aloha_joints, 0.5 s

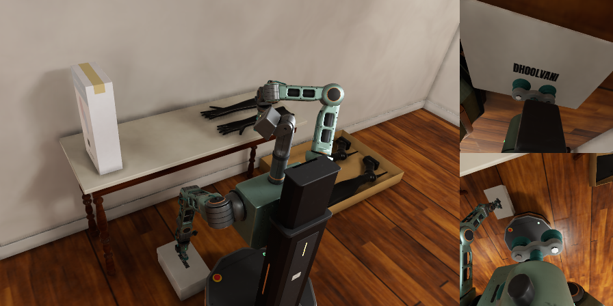R joints 160 27 55 111 74 -57 -17, 409 -192 938, 0 0 -100, 0 -100 0, 40. L joints 63 -7 -6 57 -3 -7 99, 441 209 172, -1 0 -100, 100 0 -1, 40. Torso joints 379. Camera -766 832 1942, 65 -47 -60, -54 -84 8
[1.101, -0.120, -0.113, 0.989, -0.046, -0.128, 1.732, 1.00, 2.792, 0.465, 0.966, 1.929, 1.286, -0.997, -0.303, 1.00, 0.379]

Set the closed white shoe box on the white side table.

[0.820, -0.087, -0.115, 0.509, -0.020, -0.322, 1.712, 0.00, 2.790, 0.465, 0.966, 1.929, 1.286, -0.996, -0.303, 1.00, 0.380]
